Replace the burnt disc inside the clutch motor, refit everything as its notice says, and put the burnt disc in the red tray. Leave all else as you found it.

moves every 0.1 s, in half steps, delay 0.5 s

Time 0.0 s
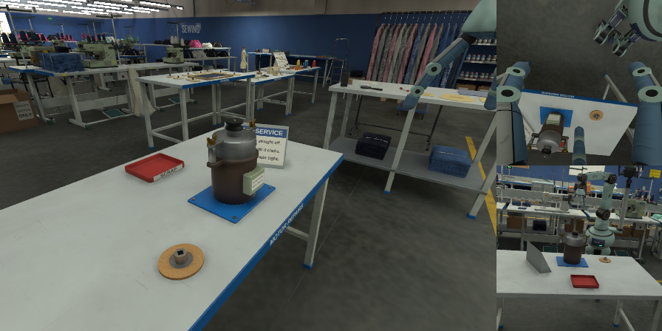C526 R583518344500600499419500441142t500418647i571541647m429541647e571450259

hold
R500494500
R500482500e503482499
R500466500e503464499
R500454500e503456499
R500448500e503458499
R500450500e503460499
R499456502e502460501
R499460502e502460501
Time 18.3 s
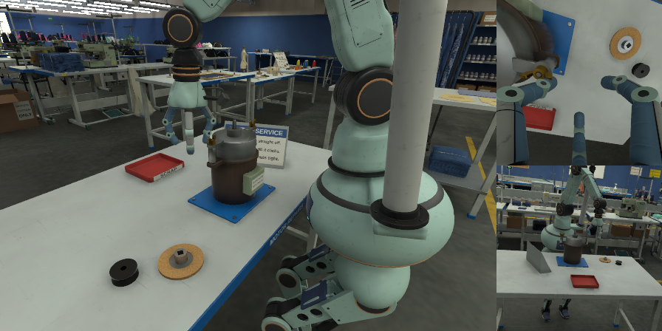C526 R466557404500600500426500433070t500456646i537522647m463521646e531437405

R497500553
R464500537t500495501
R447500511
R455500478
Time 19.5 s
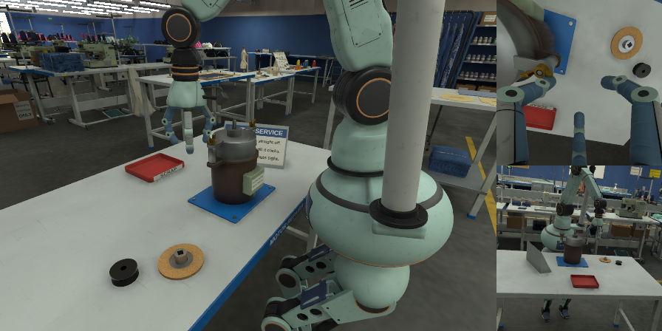C526 R467557403500600501426501433071t500456647i537522647m463521646e531437405

R447500508t500496501
R456500476
R477500451t500502500
R509500449
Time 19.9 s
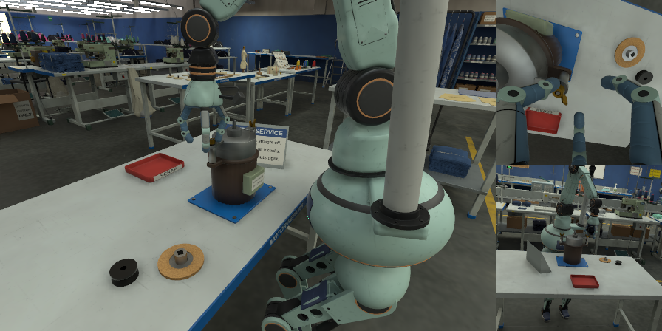C526 R474557408500600500425500434068t500460646i537522647m463521646e538435406

R542500461t500506499
R556498491
R549500524
R520502546
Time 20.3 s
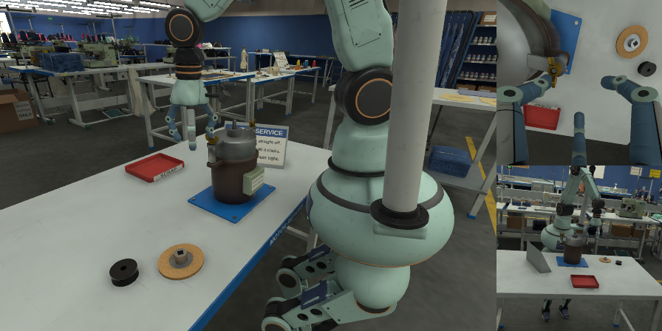C526 R466557408500600500425501434073t500452647i537522647m463521646e532437406

R488500552t500496501
R460500532
R446500506t500497501
R457500475t500499500
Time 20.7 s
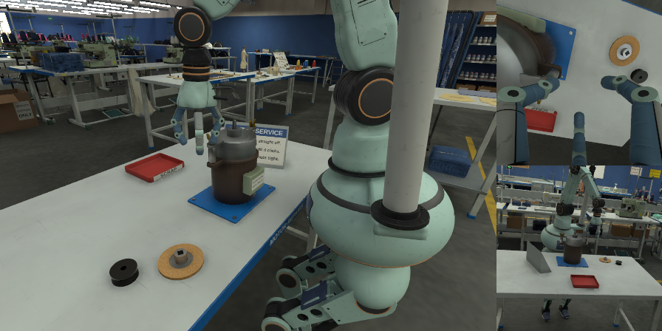C526 R473556403500600501426500433067t500460646i537522647m463521646e536436405

R479500451t500502500
R513500451
R544500462t500506499
R555498493
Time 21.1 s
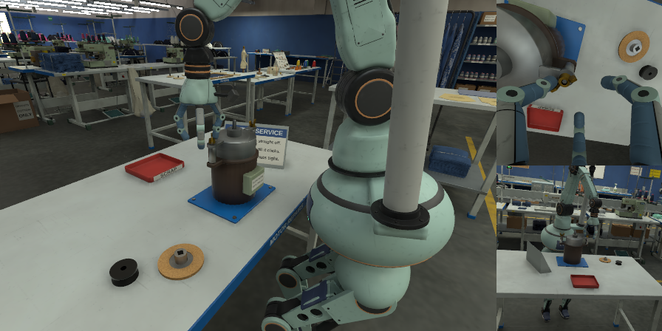C526 R470557411500600500425500434071t500455647i537522647m463521646e535436407

R548500526
R519500548
R488500552t500496501
R460500532t500496501
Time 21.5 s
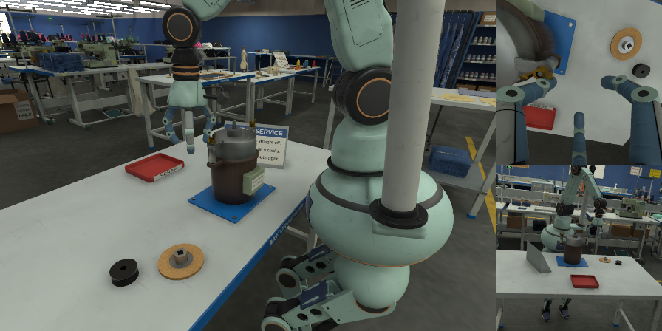C526 R467557403500600501426501433070t500457647i537522647m463521646e532437405

R447500501t500496501
R457500470t500499500
R482500450
R513500451t500505499
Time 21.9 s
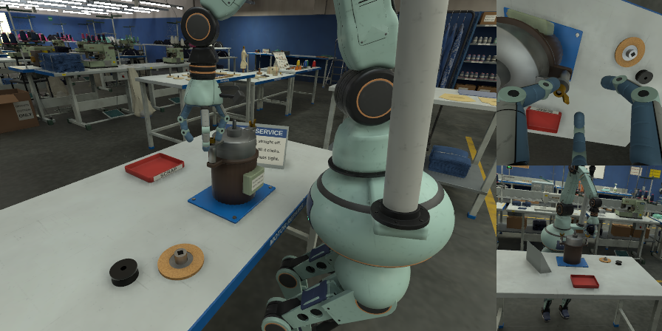C526 R474556409500600500425500434068t500460646i537522647m463521646e538435406

R543502463t500506499
R549498494
R539500521t500501500
R521500530
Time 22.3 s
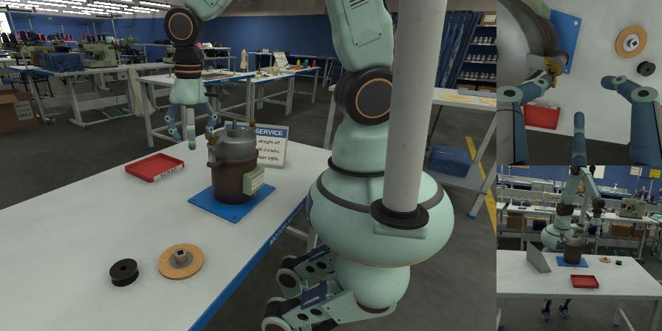C526 R465556408500600501425501434073t500452647i537522647m463521646e532437406

R505500529
R494500524
R490500522
R502500516
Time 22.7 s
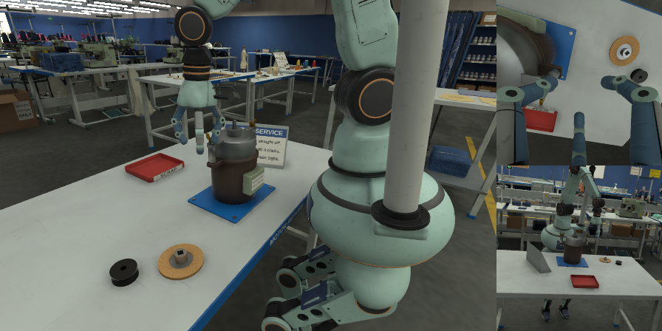C526 R473556403500600501425500433069t500458646i537522647m463521646e536436405

R515500510t500505501i496497500m504498501
R524500515
R522502521t500505500i496497500m504498500
R514502516t500505500i495497500m505497500
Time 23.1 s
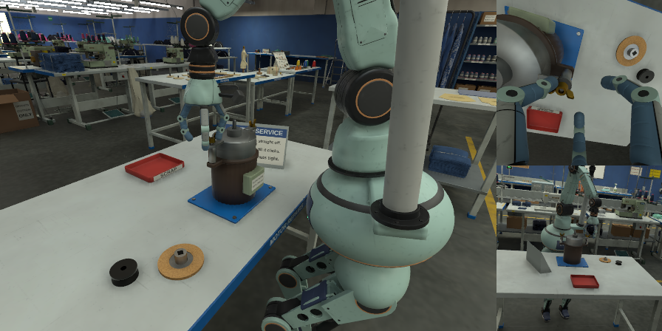C526 R474556409500600500425500434069t500458646i537522647m463521646e538435406

Rt500505499i495498499m505497499
Rt500516496i482490494m519489494
Rt500506498i493496498m507496498
R499500502t500503501i498499501m502499501
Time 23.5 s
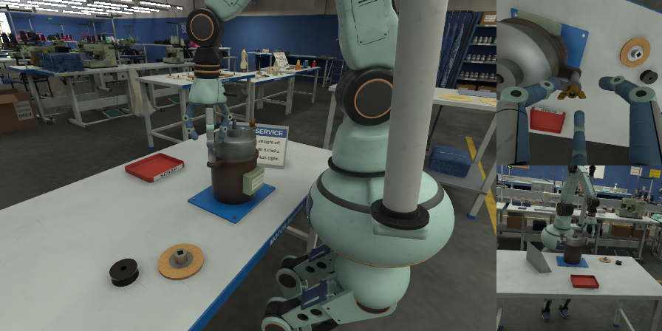C526 R477556412500600500425500434062t500462647i534520647m466520647e540435407

R499502502t500507502i495497503m505497503
R499504502
R499502502t500511500i491495500m509494500
Rt500502500i497498499m503498499
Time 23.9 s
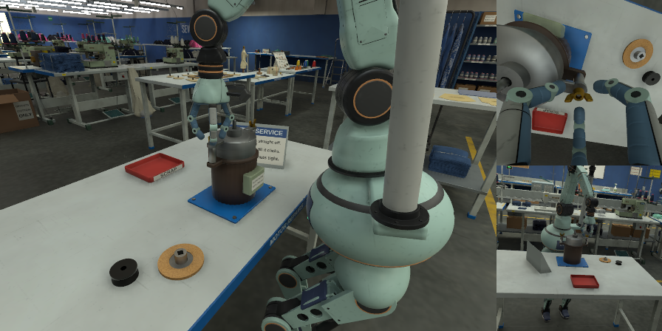C526 R478556414500600500425500434037t500473645i523513644m477513644e541434407

Rt500505498i493496497m507496497
Rt500508496i489494494m511494494
Rt500506498i493496497m507496497
Rt500505498i493497497m507496496
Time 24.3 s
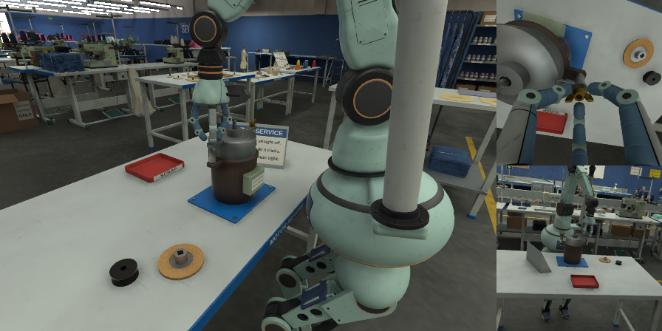C526 R478557414500600500425500434028t500479646i520511647m481511647e540434407

Rt500506498i491497497m509495496
Rt500506497i490497496m510495495
hold
hold
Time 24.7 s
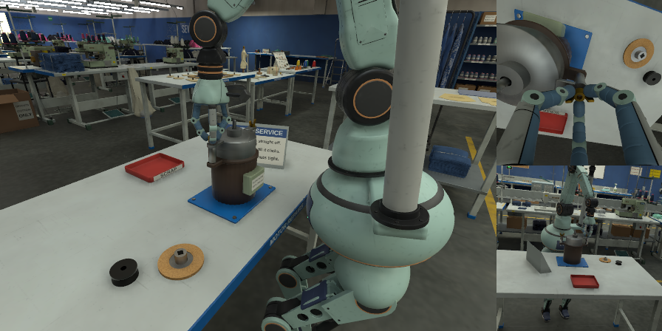C526 R478557414500600500425500434015t500485645i514507645m487507645e540434407

R500492500
R500484500
R500472500
R498462499
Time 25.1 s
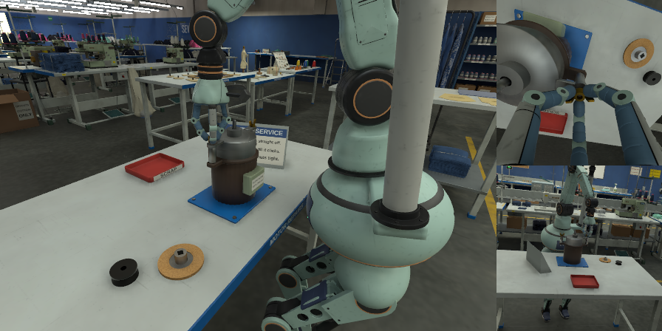C526 R478557414500600500425500434014t500485645i514507645m487507645e540434407

R486462489
R472472477
R451498461
R436524449
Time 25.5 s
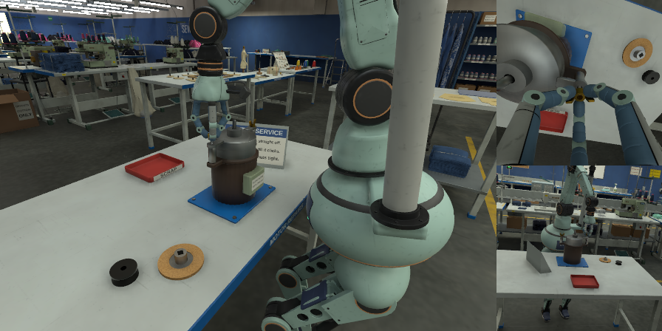C526 R478554414500600500425500434014t500486645i514507645m487507645e542434407

R427542443
R427552443t500506497i488497494m511494494
R429558444t500508497i486496494m513493493
R430564445t500509496i485495492m515492492
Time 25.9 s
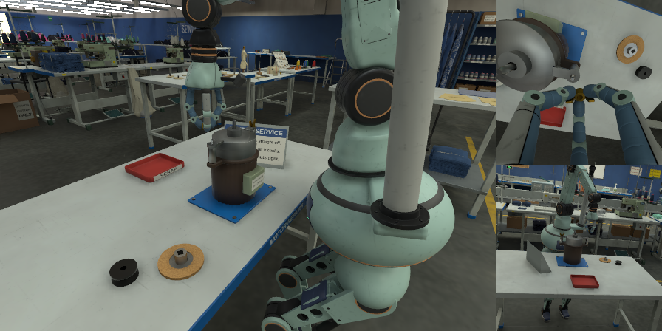C526 R474547411500600500425500434014t500486645i514507645m487507645e544433406

R434568448
R437570450
R441574452
R443580456m516493491
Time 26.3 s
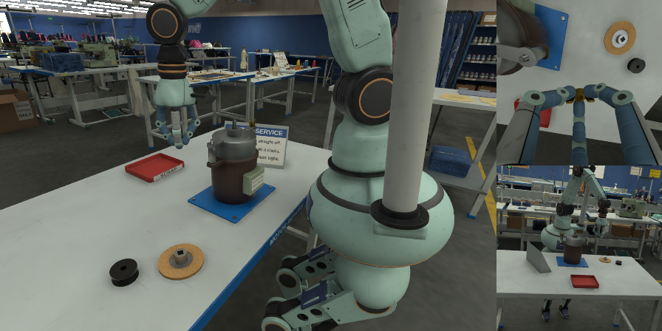C526 R460555400501600501425501434014t500486645i514507645m487507645e527439404

R448584459
R453590465
R462596471
R471598479
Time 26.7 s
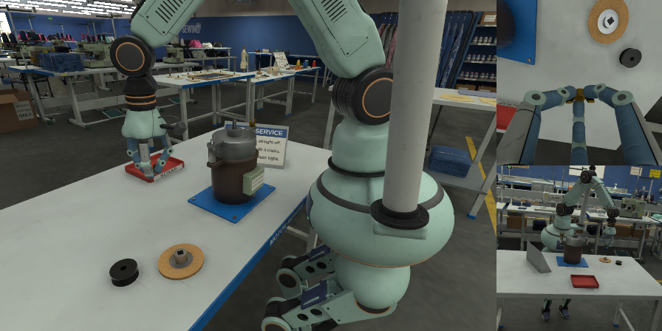C526 R443572387501600501425501434013t500486645i513508645m486507645e509450399

R483586489
R493572496
R500550500
R502530501t500506497i488497494m514495492
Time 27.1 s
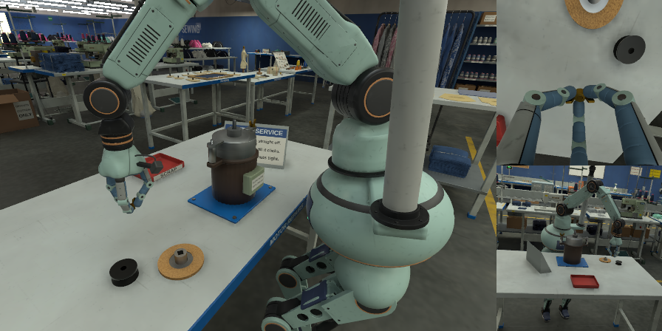C526 R432591379501600501425501434013t500486645i513508645m486507645e494465393

R499514502t500504498i490498496m512496494
hold
hold
hold
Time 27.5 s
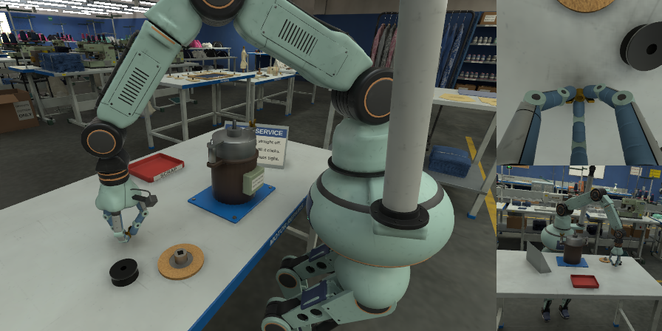C526 R429609376501600501425501434013t500486645i513508645m486507645e485480390

Rt500502499i495499498m506498497
Rt500499500i499500500m500499500
Rt500498500i502501500m498501500
Rt500496500i504502500m497502500
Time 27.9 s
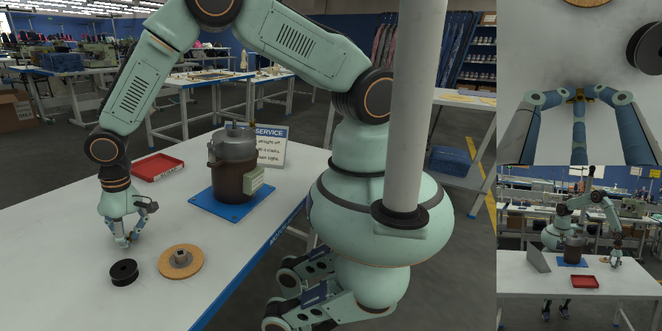C526 R429611377500600500425500434014t500486645i513508645m487508645e483482390

Rt500488500i510506500m491506500
Rt500487501i511507501m490506501
Ri508505501m492505501
hold
Rm499501500
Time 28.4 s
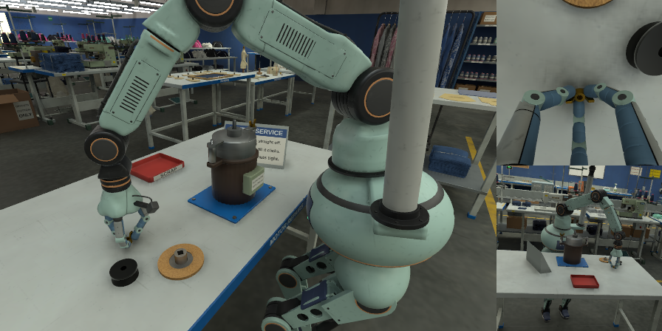C526 R429611377500600500425500434017t500485645i514508646m485508646e483482390

hold
hold
hold
R500498500
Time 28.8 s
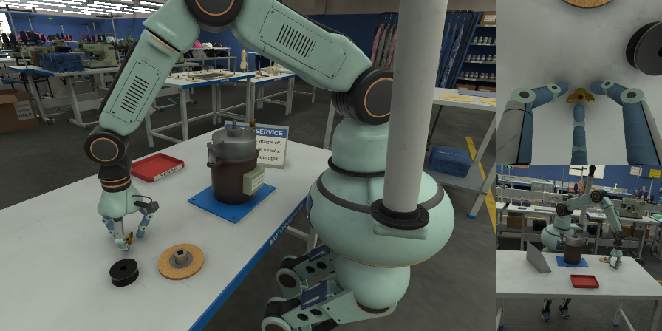C526 R429611377500600500425500434040t500472646i524514646m476514646e483482390

hold
R500498500t500498500i502501500m498501500
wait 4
R501464498500504500500t500488500i510506500m490506500
R502428501500510500500
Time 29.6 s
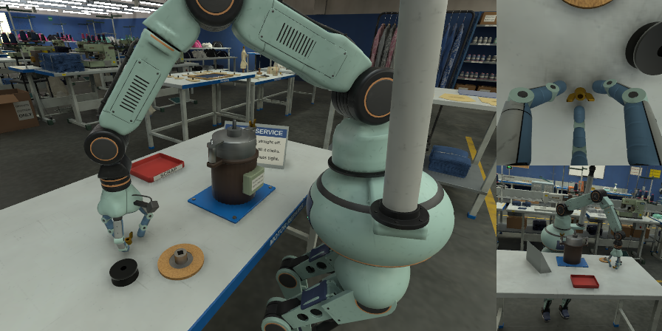C526 R429611377500600500425500434044t500470646i526515646m474515646e483482390

R506406506500522500500
R511400509498536499500
R515398517498544499500
R523400524500548500500
R531404532500550500500
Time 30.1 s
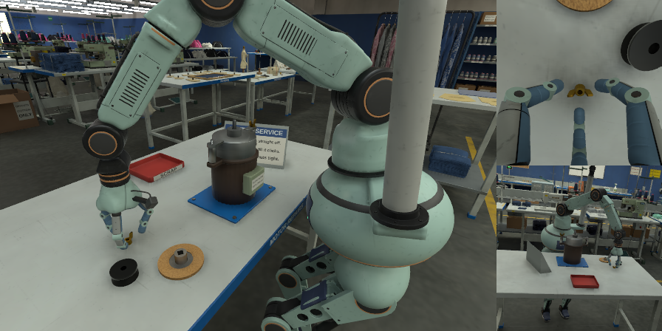C526 R429606376500600500424500435057t500463646i532518647m469518647e485480390

R536408540499552497500
R543416547499554497500
R549422553501556498500
R554428556501556498500
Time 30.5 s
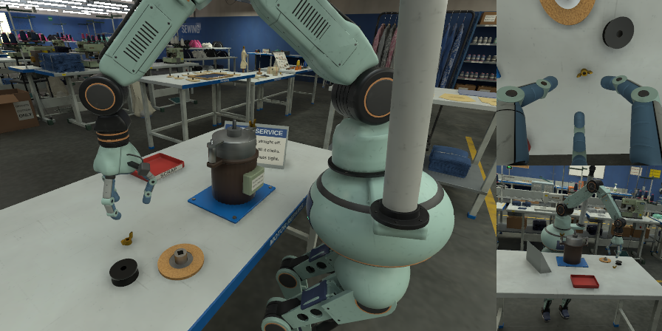C526 R432584379499600500409499459069t500457646i537522647m463522647e494465393

R556434560498558499500
R559442564498560499500
R563448569501560498500
R564454570501560498500
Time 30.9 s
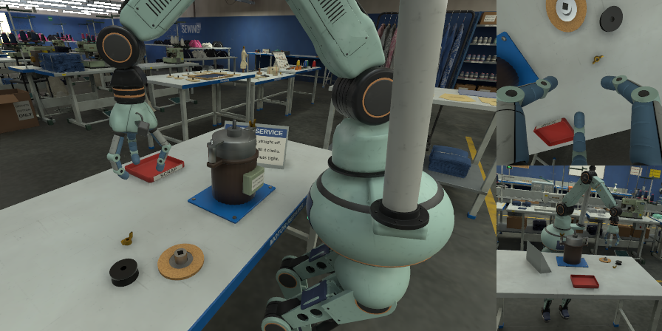C526 R441564389499600500400499499070t500457646i537522647m463522647e508451399

R566460571501560498500
R568466572499560497500
R569470573501560498500
R570474576501558498500
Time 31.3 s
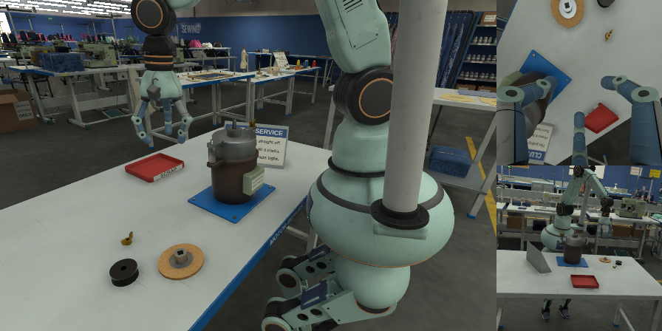C526 R454550402499600500409499542070t500457646i537522647m463522647e525440404

R571478577501558498500
R572486580501556498500
R570492579501554498500
R570500579501552498500
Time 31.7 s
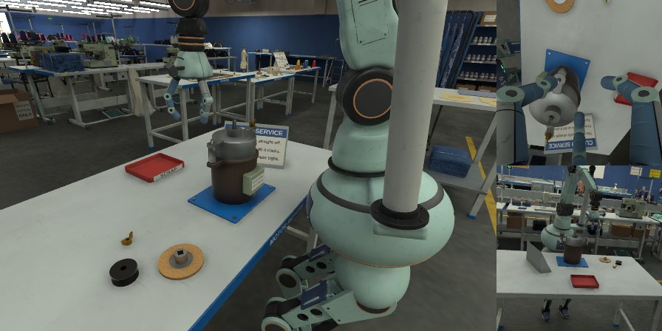C526 R469542418499600500438500578070t500457646i537522647m463522647e541434407

R573508578501550498500
R571520577501548498500
R565532573501544498500
R550546556503536499500
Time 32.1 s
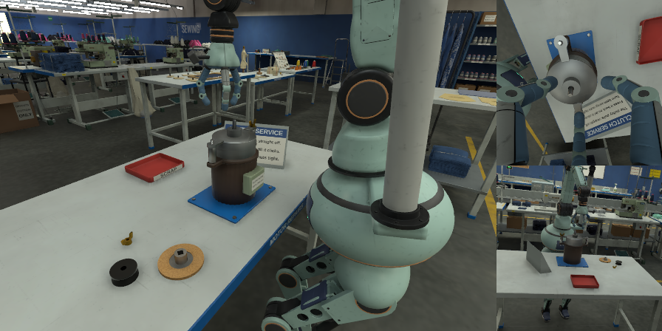C526 R485538434499600500477500597070t500457646i537522647m463522647e553431405

R531552537503528499500
R515534517501514498500
hold
hold
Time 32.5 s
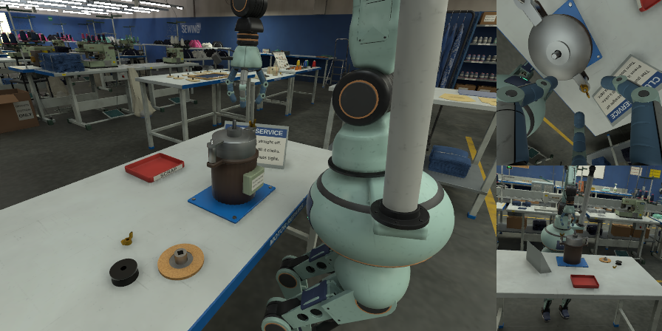C526 R501540451499600499515501599070t500457646i537522647m463522647e556431402

R500500500
R502502504
R512508518501500498500
R527514532
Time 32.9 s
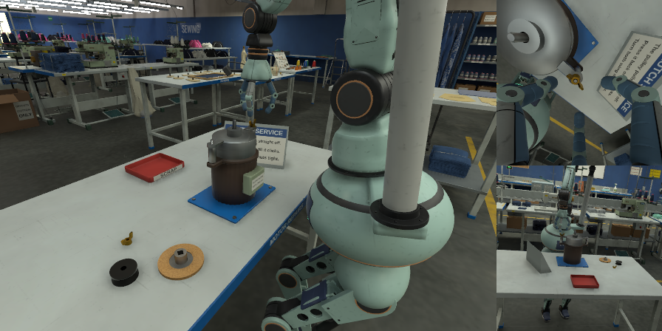C526 R507548457499600499532501595070t500457646i537522647m463522647e552432406

R531520537
R529524533
R516530520
R505534508503500499500
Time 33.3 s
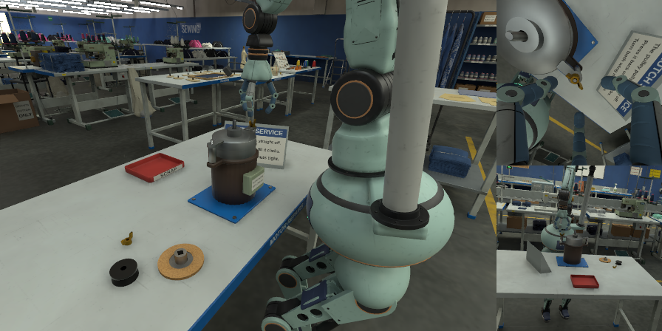C526 R507549458500600500531500595070t500457646i537522647m463522647e552432406

R498524511
R495508518
R491500521
R486500517
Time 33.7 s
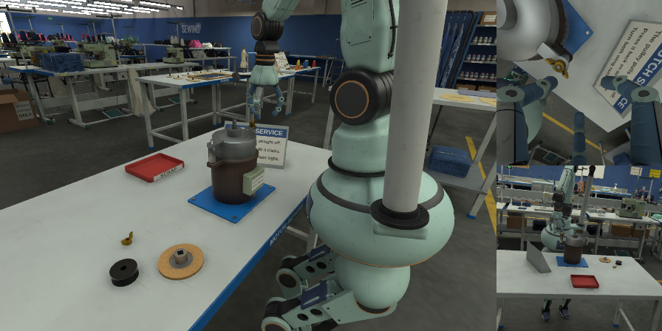C526 R513553465500600500531500595070t500457646i537522647m463522647e549433410

R480500516
R475500510t500502500
R464500493
R456498476
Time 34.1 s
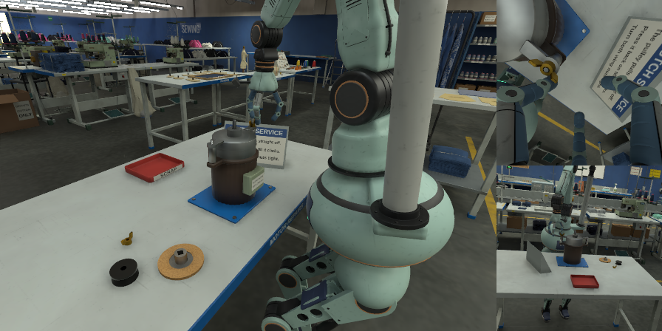C526 R513557468500600501531499595070t500456646i537522647m463522647e546434414

R475498458
R505500448t500497501
R536500463t500496501
R553500489t500496501
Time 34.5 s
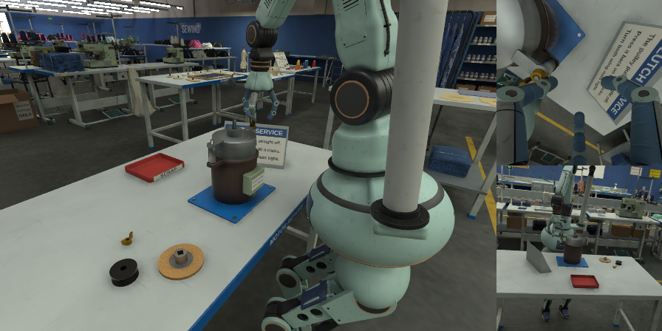C526 R509557470500600501531499595069t500458646i537522647m463522647e543435417

R545500522
R527500546
R493500551
R463500538t500505499
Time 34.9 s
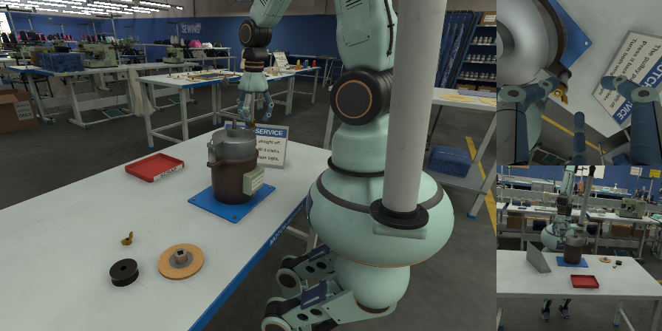C526 R506557462500600501532499595068t500459646i537522647m463522647e544434414

R446498510t500505499
R449500476500502500500
R476500453
R508500448t500497500
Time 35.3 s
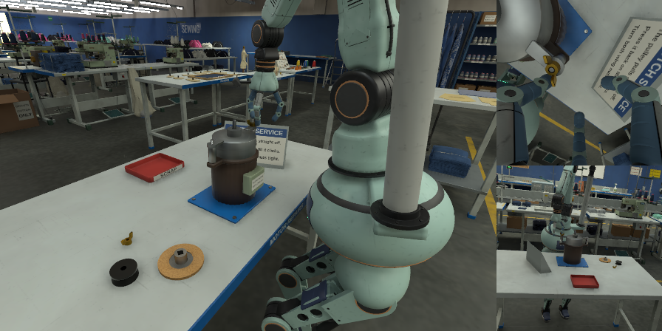C526 R513557467500600501532500595073t500452647i537522647m463522647e546433413

R539500466t500495501
R555500493t500495501
R546500525
R523500549
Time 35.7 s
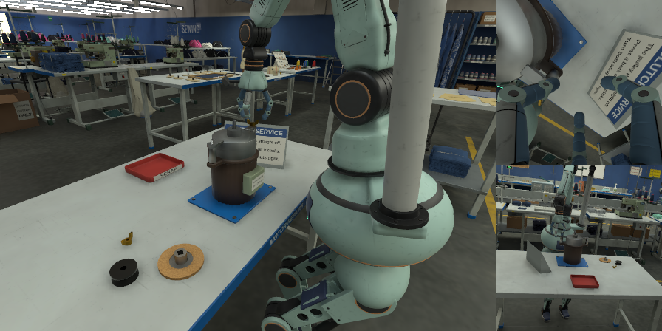C526 R504557467501600500531499595067t500461646i537522647m463522647e543435417

R489500550
R460500536t500505499
R443498506t500505500
R450502475t500502500
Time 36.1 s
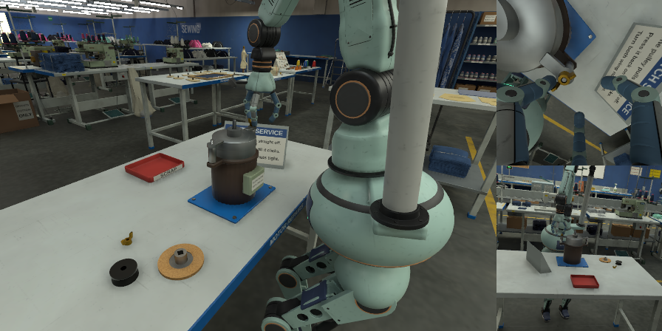C526 R511557461500600501532499595071t500455647i537522647m463522647e547433411

R480500454
R512500448t500497500
R540500468t500496500
R554500494t500496500
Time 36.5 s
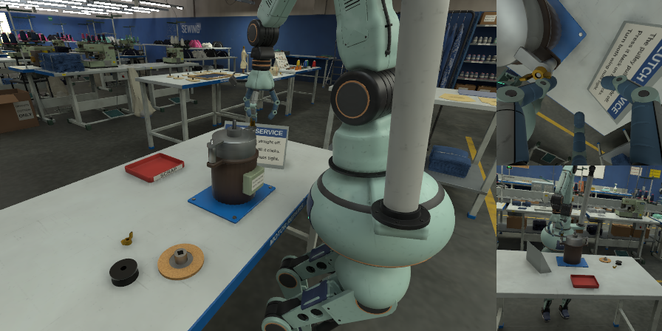C526 R509557470500600500531500595070t500457646i537522647m463522647e544435417

R543500525
R521500549
R486500551t500503500
R460498536t500505500
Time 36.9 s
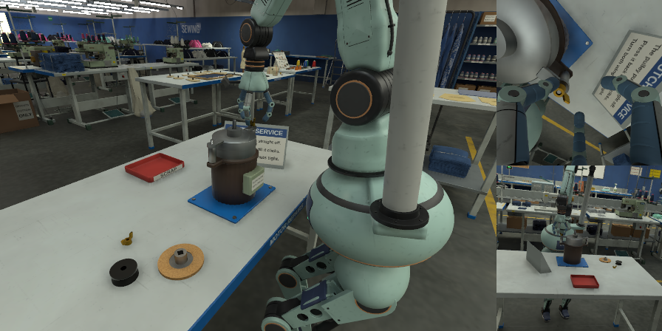C526 R506557462500600501532499595068t500459646i537522647m463522647e545434413

R443498506t500505500
R451502473t500502500
R482500450
R515500448t500497501
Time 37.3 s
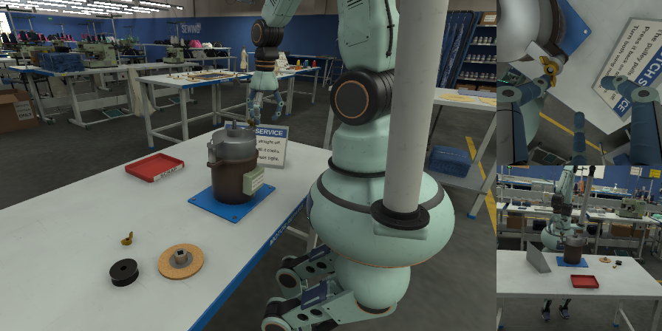C526 R513557467500600500532500595073t500452647i537522647m463522647e546434413

R541500469t500496501
R553500499t500496501
R541500529t500497500
R518500550
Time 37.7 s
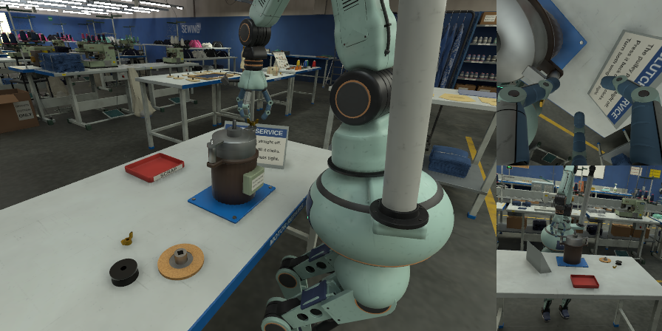C526 R504557467500600500531499595067t500461646i537522647m463522647e543435417

R491500547t500503499
R470498531t500506499
R455498514t500506499
R459502493t500502500
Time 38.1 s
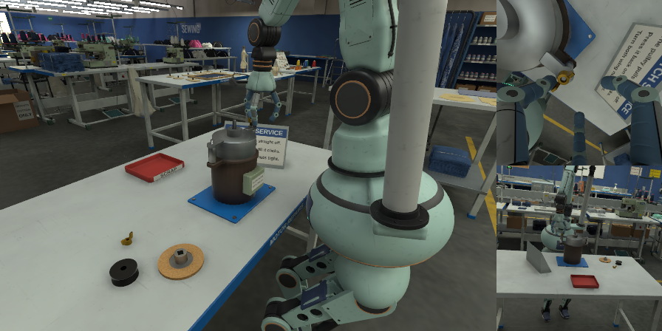C526 R512556462500600501532500595072t500454647i537522647m463522647e547433411

R473500475
R487500465
R500500467
R509500475
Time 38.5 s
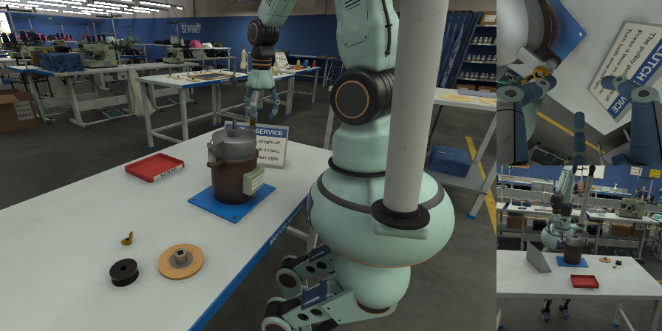C526 R509556470500600500531500595070t500456646i537522647m463522647e545434416

R515500484
R519500486
R507500485
R492500483t500505500i496497500m504497500
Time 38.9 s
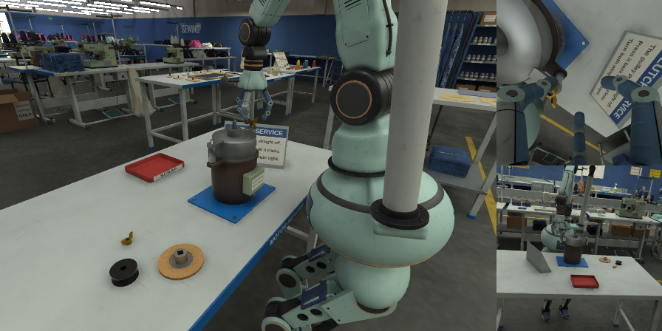C526 R504556465500600501532499595069t500457646i537522647m463522647e543435415

R487500475
R492502471t500505500i496497500m504497500
R497502479t500505500i496498500m504498500
Rt500501500i498499500m501500500
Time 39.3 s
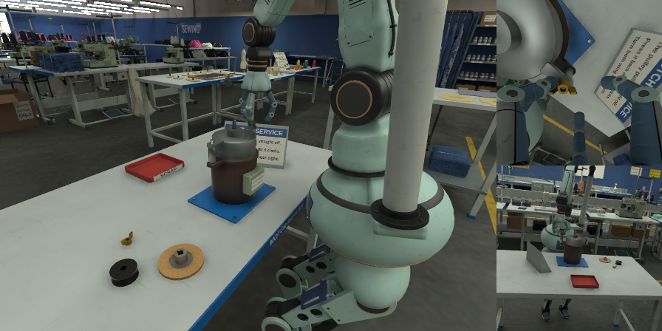C526 R507556461500600501532499595069t500457647i537522647m463522647e546433412

Rt500510498i487493497m512493497
Rt500502500i497499500m502499500
Rt500508498i491495497m509495497
Rt500507501i495497501m505497501
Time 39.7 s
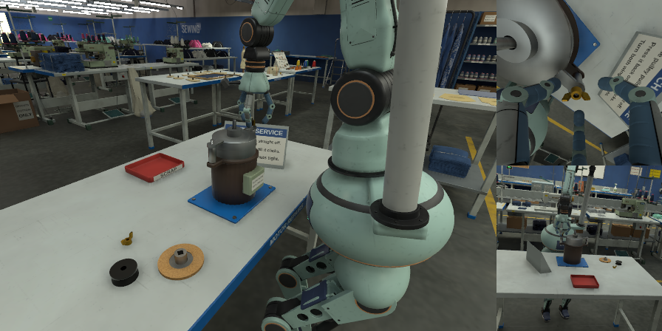C526 R506557456500600501532499595060t500463647i533519647m467519647e547433410

Rt500503501i498498501m502499501
R500502500t500502501i499499502m501499502
Rt500504501i497498501m503498501
Rt500505500i496498500
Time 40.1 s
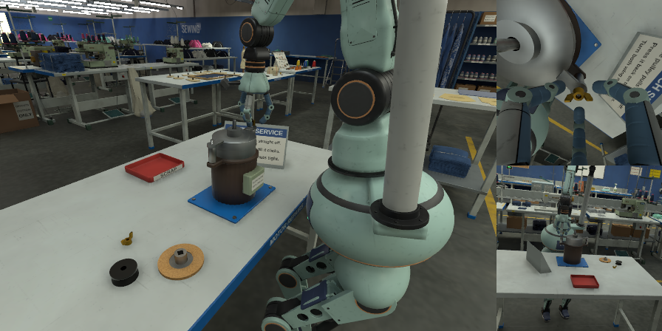C526 R505557455500600501532499595045t500469646i526515646m473515646e547433410

Rt500505500i495497500m505497500
Rt500506500i495497500m505497500
Rt500505500i495498500m505497500
Rt500505500i495497500m505497500
